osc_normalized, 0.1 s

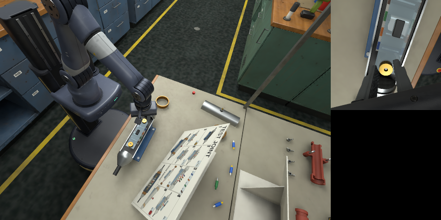R 439 10 105, 0 0 -100, -77 -63 0, 27. Base. Camera 680 -304 785, -23 51 -83, 86 51 8

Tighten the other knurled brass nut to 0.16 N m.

[0.000, 0.000, 0.000, 0.001, -0.006, 0.240, 0.50, 0.000, 0.000, 0.000]
